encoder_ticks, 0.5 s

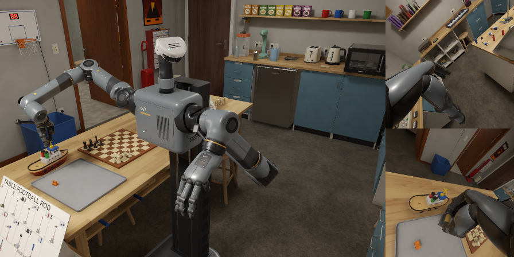R joints 30 114 -48 100 -97 95 -48, 355 -562 243, 0 0 -100, -63 -77 0, 24, tips 16 26 123, 25 66 125, 6 67 124, -14 43 56. L joints -3 61 43 132 74 -103 20, 418 439 404, 0 0 -100, -100 0 0, 96, tips 17 13 122, 29 -106 123, 6 -107 125, -18 -107 121. Torso joints 715. Base. Camera 938 838 914, -72 -56 -42, -62 79 0
2390,3346,1503,3186,942,3134,1503,24,16,26,123,25,66,125,6,67,124,-14,43,56,2009,2747,2533,3549,2885,877,2278,96,17,13,122,29,-106,123,6,-107,125,-18,-107,121,715,0,0,2048

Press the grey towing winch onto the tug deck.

2352,3419,1441,3134,888,2809,1135,10,19,50,116,24,53,121,6,57,121,-13,43,57,2009,2747,2533,3549,2885,877,2278,96,17,13,122,29,-106,123,6,-107,125,-18,-107,121,715,0,0,2048
